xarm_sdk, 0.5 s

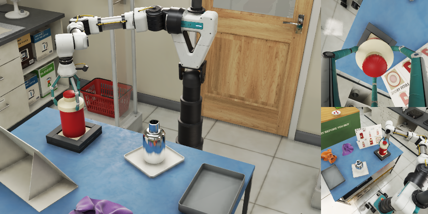R 533 -431 198, 0 0 -100, 100 -5 0, 111, tips 0 -61 199, 54 31 200, -54 32 200. Base. Camera 1949 531 1140, -81 -30 -50, -35 94 0
arm.set_servo_cartesian([533.5, -431.4, 197.9, 179.9, 0.2, 87.0])
arm.set_gripper_position(542)
arm.move_thumb(0.0, -61.3, 198.9)
arm.move_index(53.8, 31.4, 199.8)
arm.move_middle(-54.2, 31.6, 199.5)
base.move(0.0, 0.0, 0.0)

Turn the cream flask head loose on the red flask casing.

arm.set_servo_cartesian([534.0, -431.4, 198.8, 179.8, 0.0, 162.4])
arm.set_gripper_position(468)
arm.move_thumb(0.0, -26.2, 195.9)
arm.move_index(8.2, 3.0, 191.8)
arm.move_middle(-5.6, 3.5, 190.5)
